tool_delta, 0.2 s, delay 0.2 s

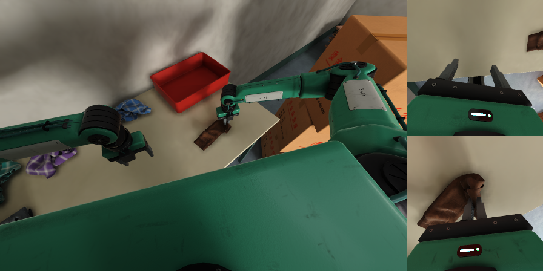R 128 639 452, 8 100 3, 97 -8 23, 8. L -235 474 178, 0 100 -1, 92 0 39, 79. Base. Head -14 60. Camera 684, 0 87 50, 100 0 0

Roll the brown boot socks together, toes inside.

R499487491474503486497 L500500500 B500500500
